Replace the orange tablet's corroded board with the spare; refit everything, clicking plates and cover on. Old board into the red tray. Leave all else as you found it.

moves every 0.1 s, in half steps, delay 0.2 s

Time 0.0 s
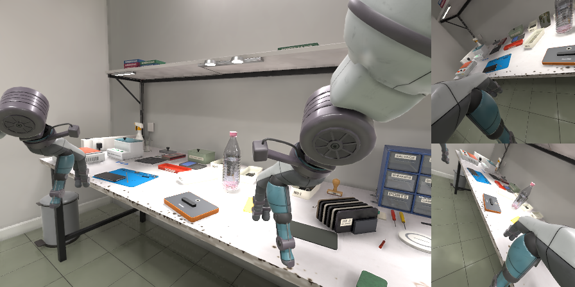C508 R530555346499600500488500599119t521486652i530630654m506630655e556419244 L399558392500600500513500401119t522514652i530370654m506370654e299533324

hold
R500496500 L500496500e504508499
R500486500e501490496 L500484500e514522494
R500472500e504478493 L500470500e523524492
R500460500e503464494 L500458500e525516492
R501448499e492450497 L500448500e527504490
R500444500e483440500 L500446500501500501500e527496493
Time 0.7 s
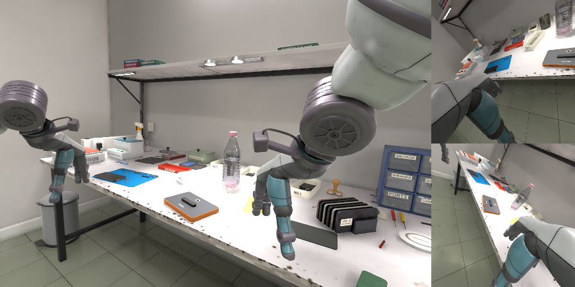C508 R530551346499600500488500599119t521486652i530630654m506630655e556417244 L399553392500600500513500401119t522514652i530370654m506370654e301537324

R499450501e489448500 L500450500e523490494
R499460501e499460499 L500460500e516486493
R500462500501500501500e500462497 L503462500e516484493
R501458499e497458497 L503458500e516482493
R500456500e497456500 L500458500e516480493
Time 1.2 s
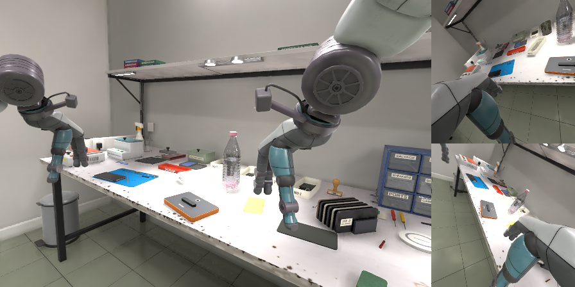C508 R530538346499600500488500599119t521486652i530630654m506630655e554404243 L398540392500600501513501401119t522514652i530370654m506370654e307535322

R500458500e500458500 L497458500e516480493
R500460500e503462500 L500460500e516480493
R500458500e501460499 L501460501e517480492
R500456500e500456500 L500456500e518478493
R500458500e504460499 L500458500500500500500e518480490
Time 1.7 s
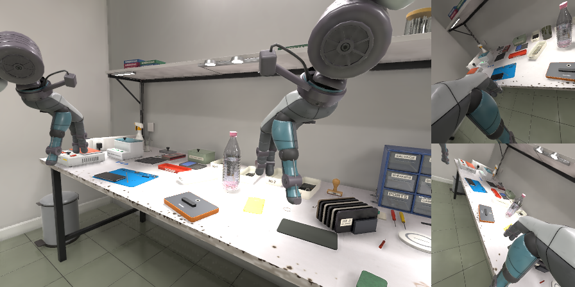C508 R530527346499600500488499599119t521486652i530630654m506630655e553393243 L399529392500600501513501401119t522514652i530370654m506370654e312530320

R500460500e511466497 L500462500e523486489
R500470500499500499500e525480494 L500470500e524490484
R501482501e528494494 L501484499e524502484
Re518502499 L501498499e523516489
L500506500497500500500
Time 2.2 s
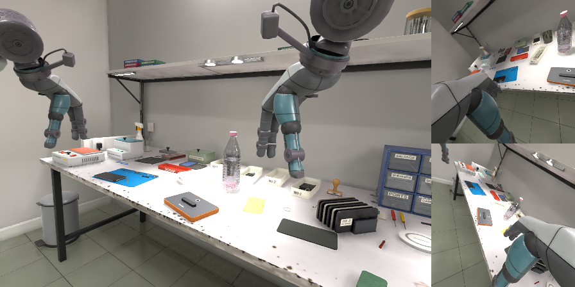C508 R530517346499600500488500599119t521486652i530630654m506630655e556384242 L398519392500600501513501401119t522514652i530370654m506370654e317526317

L499500501
L499496501500500500500
R499498499
hold
B504502498
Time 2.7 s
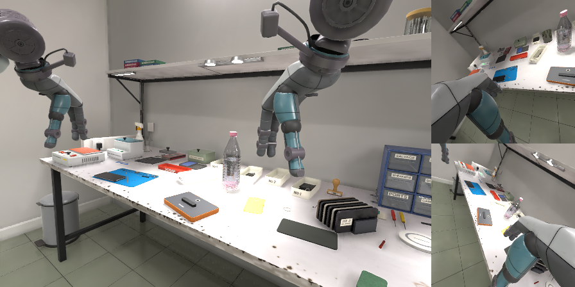C508 R530517346499600500488500599119t521486652i530630654m506630655e558384242 L398520392500600500513500401119t522514652i530370654m506370654e320528316

B510505494
B517509489
B524512485
B531515482
B537518478
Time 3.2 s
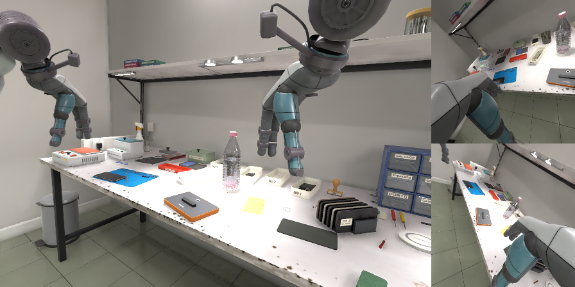C508 R530517347499600500490500600119t521486652i530630654m506630655e557384243 L400519396500600501511501401119t522514652i530370654m506370654e319528321

B542520474
B547523471
B552525468
B557527465
B560528463
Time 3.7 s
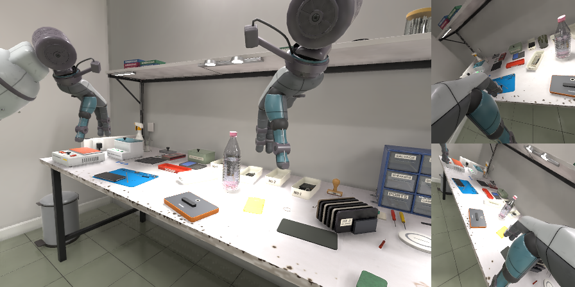C508 R529517357499600500499500600119t521486652i530630654m506630655e547384250 L404519418500600500502500400119t522514652i530370654m506370654e317528348

B563530462
B565531460
B567532459
B568532459
B568532459
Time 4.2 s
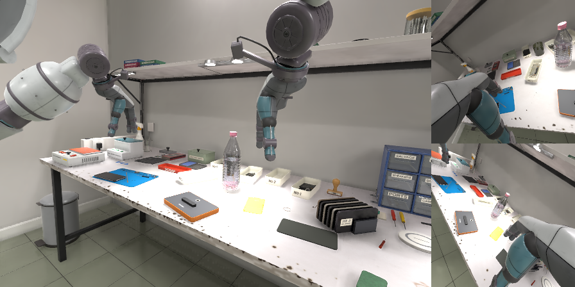C508 R530517372499600500513500599119t521486652i530630654m506630655e533384263 L414519449500600500488500401119t522514652i530370654m506370654e319528391

B567531459
B566530460
B564530461
B561529463
B557527465
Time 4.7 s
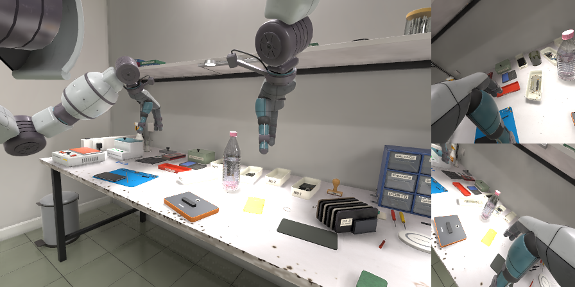C508 R533517388499600500527500596119t521486652i530630654m506630655e520384279 L430519482500600500474500404119t522514652i530370654m506370654e327528438

B553525468
B548523470
B543521474
B537518477
B531516481
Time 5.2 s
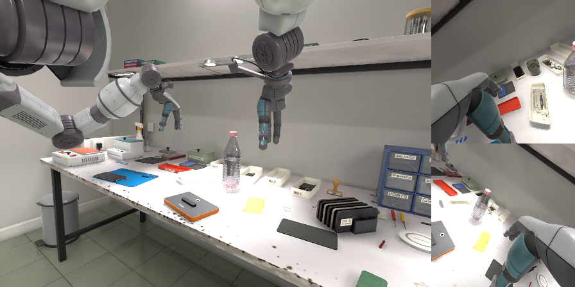C508 R538517401499600500539500592119t521486652i530630654m506630655e511384295 L447520506500600500462500407119t522514652i530370654m506370654e339528476

B525513484
B518509489
B511505493
hold
hold
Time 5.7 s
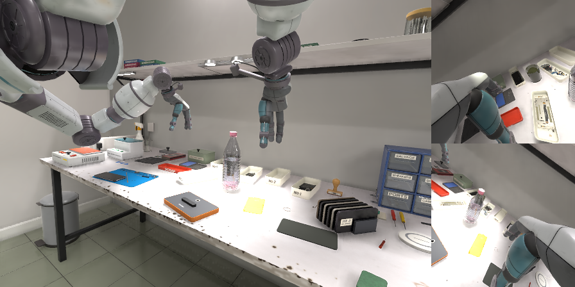C508 R540517407499600500544500590119t521486652i530630654m506630655e507384303 L455520517500600500457500410119t522514652i530370654m506370654e348528495

hold
hold
hold
hold
hold
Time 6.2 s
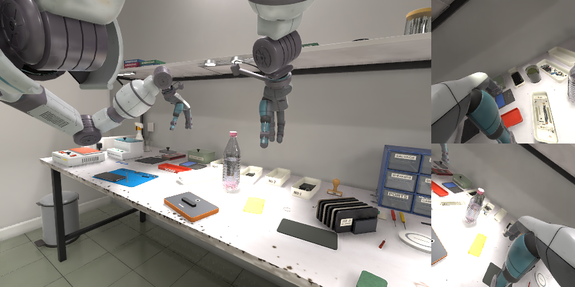C508 R540517406499600500544500590119t521486652i530630654m506630655e507384303 L456519516500600500457500410119t522514652i530370654m506370654e348528496

hold
hold
Lm500501500
Li498500500m500518500
Li495500500m501557481
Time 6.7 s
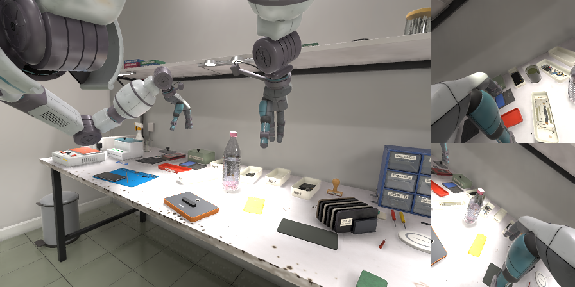C508 R540517406499600500544500590119t521486652i530630654m506630655e507384304 L456519517500600500457500410119t522514652i530370654m506370654e348528496

Li493500499m502567457
Li494500499m502553442
Lm502523457
hold
Lm500501493
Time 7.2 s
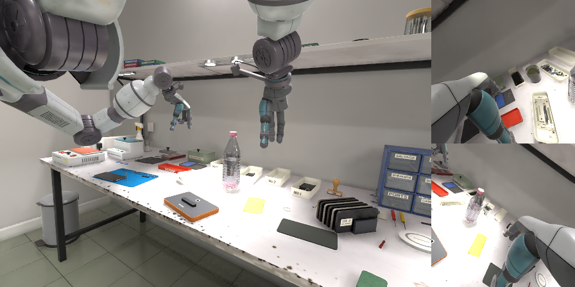C508 R540517406499600500544500590119t521486652i530630654m506630655e507384304 L456519517500600500457500410087t522514652i523371653m508443605e348528496

Lm500500498
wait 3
Rt500497499i500504498m500501499
Rt500488495i500514493m500509495
Rt498479489i500524485m500518489
Rt501474482i500525481m500526481
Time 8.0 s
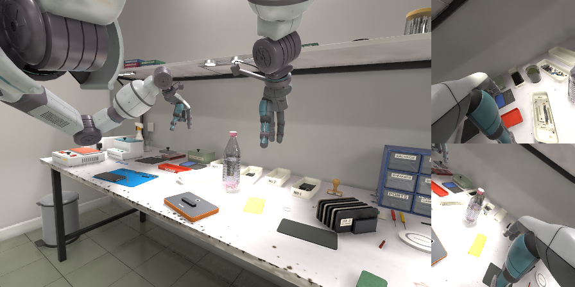C508 R540517406499600500544500590119t521485651i530631653m506631654e507384304 L456519517500600500457500410085t522514652i522371653m508446593e348528496

Rt502481484m500518485
Rt500489489i500509490m500512489
Rt498496494i500504495m500506494
Rt499498497
hold
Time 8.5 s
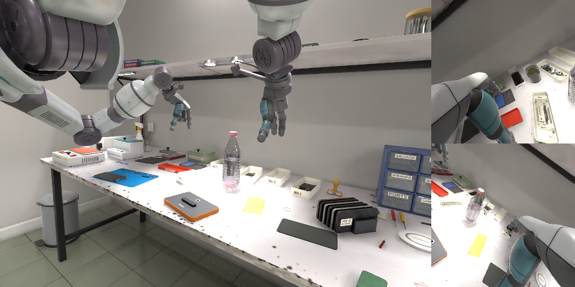C508 R540517406499600500544500590119t522457632i530659632m506657634e507384303 L456519517500600500457500410085t522514652i522371653m508446593e348528496

hold
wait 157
R497504500500494500500t500504503i500496504m500496504 L501504496t500497501i500511502
R493510501500486500500t500507507i500493507m500493507 L501508490500502500500t500493501i500514502
R484520504500470500500t500510510i500490510m500490510 L503514480t500490501i500516501
R477528506500458500500t500511509i500489509m500489509 L506520472500504500500t499489500i499512500
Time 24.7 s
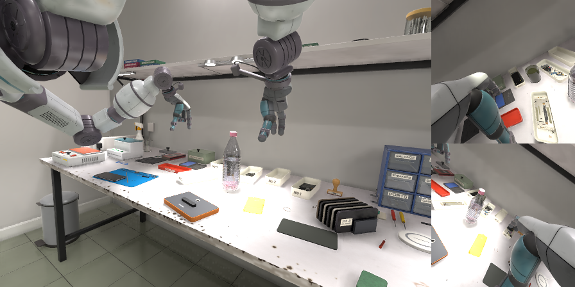C508 R540518406499600500542500591119t521457631i530658632m506658633e507384304 L456520516500600500456500410081t522513652i522376654m508446593e348528496

R469538508500444500500t500511508i500488509m500489509e506468613 L510528462500506500500t499490500i499511500
R463546508500432500500t501509505i500493505m500494504e527498589 L510534453500508500500t500490500i500511496
R463550506499426501500t500504503i500499500m501500500e544524558 L513540442501508499500t500490500i501511490
R462550504499426501500t500501500i500495502m500497500e552540535 L516542436501510499500t500490499i502510485
R462550504499426501500t500491495i500499501m500498501e554544537 L514544435500510500500t501490494i503509485
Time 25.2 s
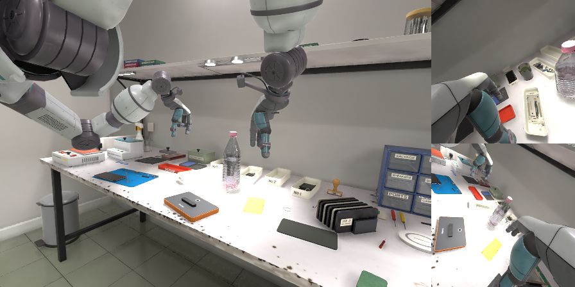C508 R533526408500600500496500600119t522473644i530643645m506644646e508377326 L458527507500600501452501412054t521496653i522398652m508446593e348532493

R460550506500426500500t500495497e552546541 L513542436500510500500t502488486i502509490
R460550508500426500500t500501500e551546548 L511544438499508499500t503488482i502509496
R462548510499426501500t500504502m500500501e544544561 L511546438499508499500t501491485i501509499
R462548510499426501500t500505503e542546562 L514544438500510500500t501492492i501505500
R460550508499426501500t500511504i500491504m500495502e541550561 L513546436500510500500t500491498i501504500
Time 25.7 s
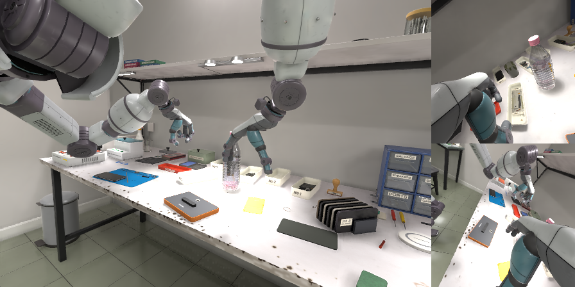C508 R522539409501600500434500575119t521471643i530643646m506643646e522388337 L461538490501600501445502416028t524478638i525413635m508446593e349540488

R460548508501426501500t500501500i500499500m500499500e540552557 L514542438501510499500t500491500i500502500
R462548507500426500500t500499500e533550564 L513544436500510500500
R459548507500428500500e530552564 L513542436499508499500t500498500
R459548507500428500500m500501500e525552565 L513542436499506499500t500499500
R460548508500426500500i500501500m500501500e527560561 L514542435500506500500t500502499i500502499
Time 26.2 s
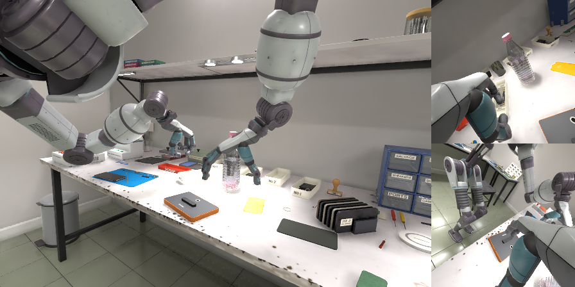C508 R512552411500600500401500516119t521475645i530641646m506642647e532401353 L465549473501600502438502422014t524466634i526418635m508446593e350547482

R460548508500426500500e527566555 L513540434t501496498i501506498m500500497
R460548508500428500500e524568555 L513540434500502500500t500500499i500501500m501500500
R463550506499432499500e517564562 L514538432499502499500t500496499i500502499m500500499
R470554504499446499500e517566551 L514536432t500500501i500496501m500500502
R477556503500464500500e520568531 L513538434i500497501
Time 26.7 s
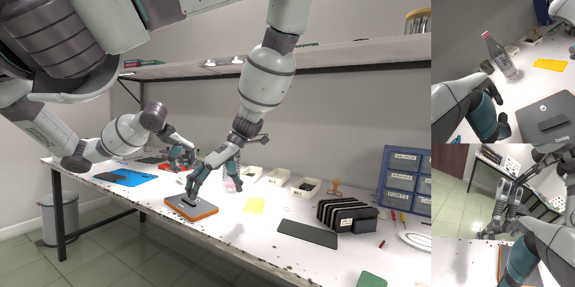C508 R502565413500600500413500451119t521474645i530642646m506643647e538417368 L469560456502600502435503424011t524465632i526422634m509446592e353554474

R490546501500482500500e514552520 L514536432t500501501m500500501
R497530500 L516536431
R500516500 L513536436
L510536448
L507536465
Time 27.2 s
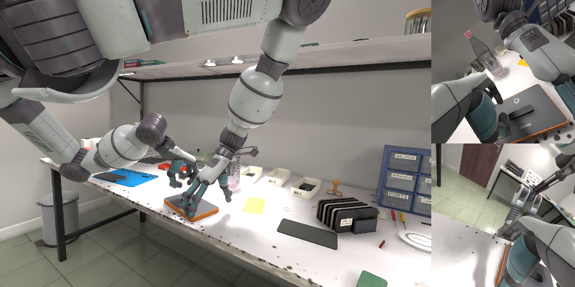C508 R499576413500600500426500432119t521474645i530642646m506643647e542430378 L473570439502600502435503424012t524465633i526418635m509446593e359561465

L504534479e497508489
L501526490
L500518497
L500510500
hold
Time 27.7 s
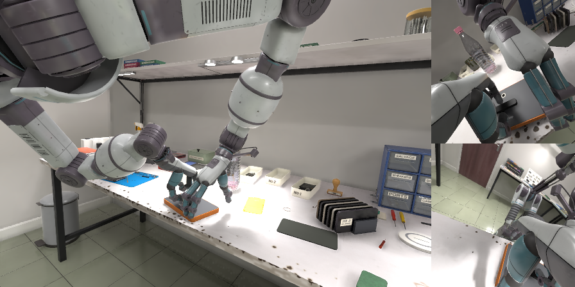C508 R499576413500600500426500433119t521474645i530642646m506643647e542431378 L474578432502600502435503424012t524465633i526418635m509446593e360564460

hold
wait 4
R493502507 L500500508
R483504517 L501500518
R469506534e501526521 L503502531500498500500
R460508548e503536525 L503504537
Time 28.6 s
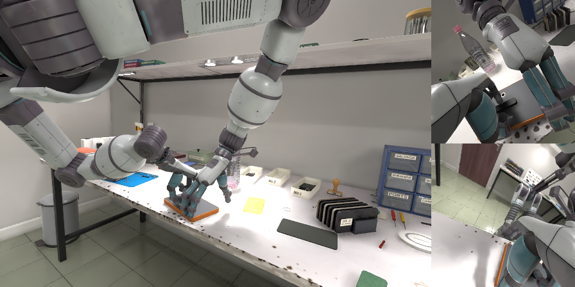C508 R498576414500600500426500433119t521474645i530642646m506643647e542431379 L474579433502600502435503424012t524465633i526418635m509446593e359564460

R459510547501498501500e503540525 L503510525
R466512540e504536518 L500514511
R479512524e503532514 L499516501
R490516510 L499516499
R497516503 L501514499
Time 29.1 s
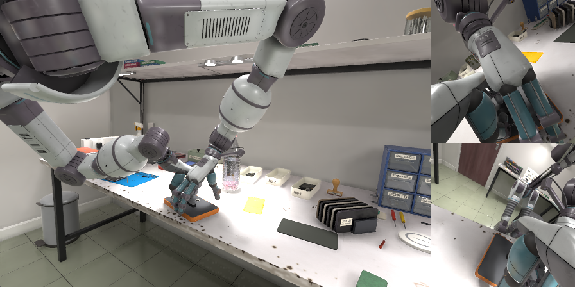C508 R488579425500600500427500432119t521474645i530642646m506643647e542439386 L474581439502600501435502424012t524465633i526418635m509446593e357564462

R500520500 L500516500
R501518501 L500512500
R501518501 L500516500
R500516500 Li499500501
R500516500 Lt500501501
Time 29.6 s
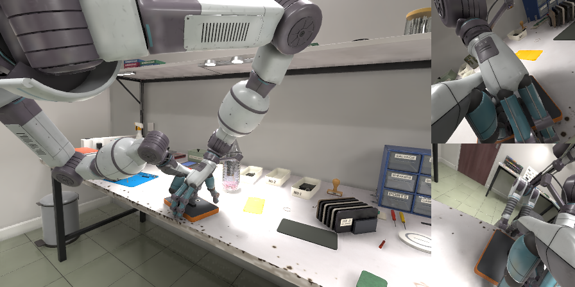C508 R488583425500600500427500432119t521474645i530642646m506643647e542443388 L474584439502600502435503424012t524464633i526419634m509446593e355564461

R503514500
R503512500
Lt500501502
Rm499500502 Li499499502
L500514500501500501500
R503504500 L500512500503500500500
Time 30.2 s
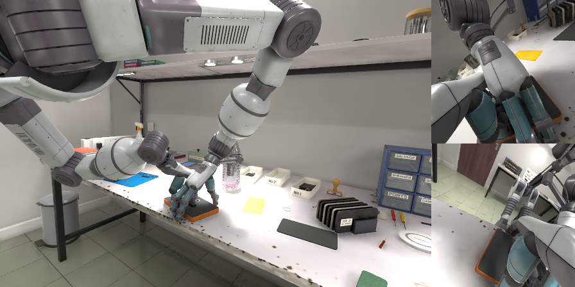C508 R488585425498600499427498432119t521474645i530642646m506643646e542445389 L474584438503600501435503424012t524465632i526419634m509446593e355564461

R503500500t501500499 L499510499506500497500i499499502
R501496501m500501501 L499506499508500492500i499499502
R500494500t500502501i500498501m500498502 L497500497511500489500t500502502i499499502e486502506
R500494500t500505503i500495503m500494503 L499498499511500489500
Rt500509506i500492506m500491505 L499498499508500492500i500500499
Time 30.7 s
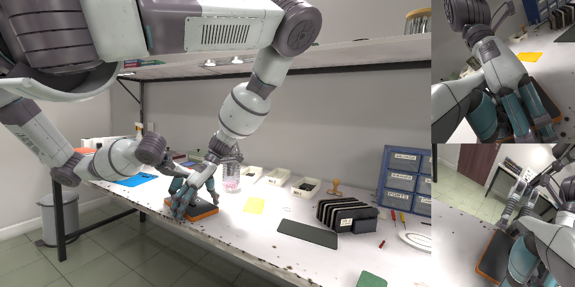C508 R488584425499600500427499432119t522474644i530642646m505643648e542444389 L474583438507600506436509424012t524464633i526418636m509446593e354564461

Rt500510506i500490506m500489505 Li500501498
Ri500488506m500488505 Lt501502502
Rt500508503i500488503m500485503
Rt500508503m500486502 Lt501502501
Rt500510502i500502499m500487501
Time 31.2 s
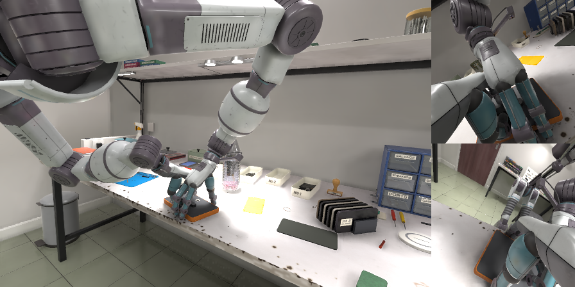C508 R487583425499600500427499432119t521484651i530630653m505635653e542443388 L474582438512599510436515424012t524465634i526419635m509446593e352565462

Rt500498499m500491501
Rm500497501
Rt500509501i499485504m501494502
Rt501528504i499474506m501489502
Rt501542503i499466505m501484502 Lt500503500
